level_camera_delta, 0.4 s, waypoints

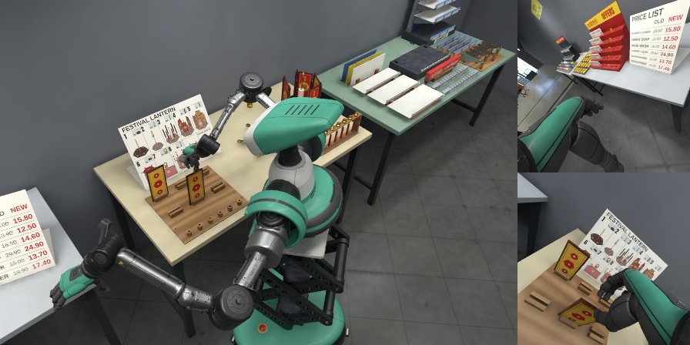R -237 1123 1184, -2 100 4, -65 -5 76, 21, tips 15 28 124, 24 65 125, 7 65 125, -10 40 66, -21 39 59. L -440 993 550, -1 100 0, 98 1 20, 96, tips 15 12 123, 21 -106 124, 4 -106 125, -13 -107 122, -28 -104 102. Base. Camera 1323, 2 69 72, 100 -3 0

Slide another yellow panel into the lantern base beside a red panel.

R502536497500500500500t500500500i500499500r500500500l500500500 L500500500 B500500500
